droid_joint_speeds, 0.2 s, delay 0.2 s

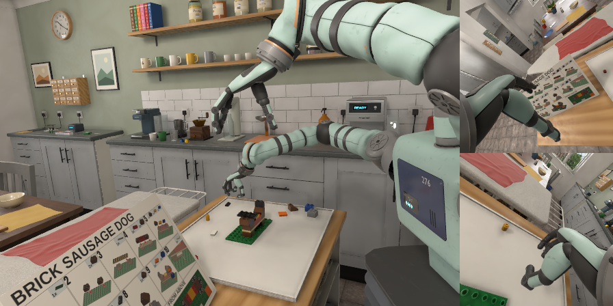R joints 52 90 -53 93 82 -69 89, 537 -501 936, 2 11 -99, 77 -64 -6, 24, tips 13 14 91, 13 65 92, 5 36 62. L joints 138 61 -83 92 134 -107 95, 486 107 1300, 0 0 -100, -100 0 0, 81, tips 13 10 103, 18 -89 104, 3 -90 105. Torso joints 235. Base. Camera 494 699 1385, 4 -97 -22, -100 -3 -6

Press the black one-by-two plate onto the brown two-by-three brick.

[0.26, -0.28, -0.22, -0.58, 0.11, -0.51, 0.92, 0.70, 0.000, 0.000, 0.000, 0.000, 0.000, 0.000, 0.000, 0.000, 0.000, 0.00, 0.00, 0.00, 0.00, 0.00, 0.00, 0.00, 0.00, 0.000, 0.000, 0.000, 0.000, 0.000, 0.000, 0.000, 0.000, 0.000, 0.001, 0.000, 0.000, 0.00]
